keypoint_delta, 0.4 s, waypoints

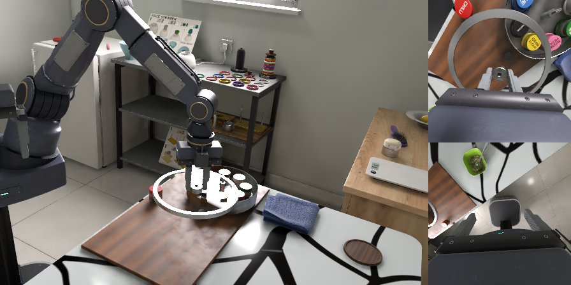R -369 327 583, 0 100 0, -85 0 -53, 110. L -2 524 862, 0 100 0, 98 0 21, 33. Base. Camera 655, 4 42 91, 100 -9 0

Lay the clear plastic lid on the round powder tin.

R500500500500500500500501500 L574509640493499499509499502 B500500500
